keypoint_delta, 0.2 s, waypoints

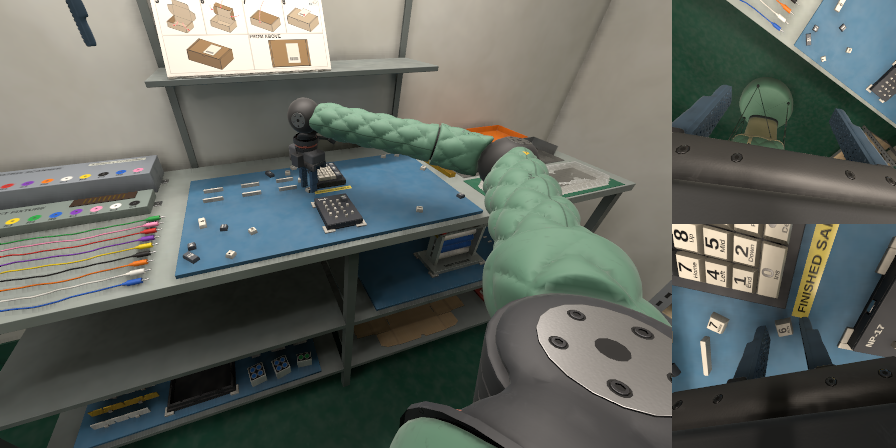R -82 427 763, 0 100 0, 69 0 -72, 34. L -350 23 375, 0 100 0, 77 0 64, 110. Base. Camera 459, 0 60 80, 100 0 0

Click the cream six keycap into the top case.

R500505500 L500500500 B500500500
